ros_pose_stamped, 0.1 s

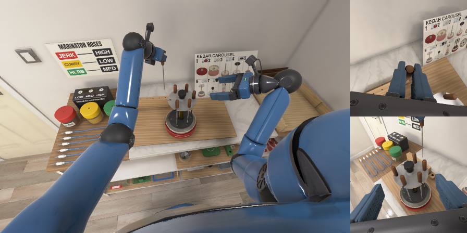R 476 -331 1278, 62 61 -49, 70 -71 0, 94. L 740 -175 1282, 53 -54 -66, -72 -70 0, 15. Base. Camera 100 -24 1709, 56 -19 -81, -32 -95 0
right_pose: {position: {x: 0.4759, y: -0.3311, z: 1.2777}, orientation: {x: -0.797, y: -0.328, z: -0.469, w: 0.192}}
right_gripper: {position: 0.0940}
left_pose: {position: {x: 0.7398, y: -0.1749, z: 1.2824}, orientation: {x: 0.839, y: -0.354, z: 0.382, w: 0.160}}
left_gripper: {position: 0.0154}
base: {forward: 0.0000, left: 0.0000, turn_left: 0.000}

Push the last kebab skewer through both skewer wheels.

right_pose: {position: {x: 0.4757, y: -0.3310, z: 1.2778}, orientation: {x: -0.797, y: -0.328, z: -0.469, w: 0.192}}
left_pose: {position: {x: 0.7052, y: -0.1669, z: 1.3170}, orientation: {x: 0.828, y: -0.379, z: 0.376, w: 0.171}}
left_gripper: {position: 0.0073}
base: {forward: 0.0000, left: 0.0001, turn_left: 0.000}
